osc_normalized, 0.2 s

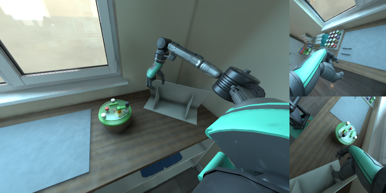R 485 -426 288, -13 -39 -91, 29 87 -41, 46, tips 15 16 124, 24 77 125, 6 77 125, -10 40 66, -21 39 59. L 389 428 352, 0 -1 -100, -86 -51 1, 21, tips 15 -22 125, 15 -72 125, 7 -43 75, -10 -40 66, -22 -39 60. Base. Head -35 35. Camera 96 -50 611, 64 -47 -61, -57 -82 3

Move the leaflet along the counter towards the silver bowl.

[-0.025, -0.071, 0.016, -0.040, 0.012, 0.208, 0.05, 0.000, 0.000, 0.000, 0.000, 0.000, 0.000, 0.000, 0.000, 0.000, 0.000, 0.000, 0.000, 0.000, 0.000, 0.000, 0.000, 0.000, 0.000, 0.000, 0.000, 0.000, 0.58, 0.000, 0.000, 0.000, 0.000, 0.000, 0.000, 0.000, 0.000, 0.000, 0.000, 0.000, 0.000, 0.000, 0.000, 0.000, 0.000, 0.000, 0.000, 0.000, 0.000]
